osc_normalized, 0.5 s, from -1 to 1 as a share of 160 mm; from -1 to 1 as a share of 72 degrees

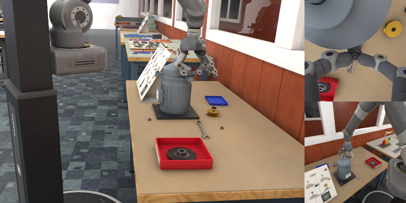R 566 -87 205, 0 0 -100, 96 -29 0, 8, tips 0 -17 158, 30 107 169, 0 14 160, -30 110 168. Base. Camera -317 -1035 488, 55 77 -31, 82 -57 4

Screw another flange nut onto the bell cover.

[-0.002, 0.003, 0.001, -0.005, -0.004, 0.616, 0.99, 0.000, 0.017, -0.008, 0.000, 0.093, -0.071, 0.000, -0.021, -0.007, 0.000, 0.084, -0.062, 0.000, 0.000, 0.000]
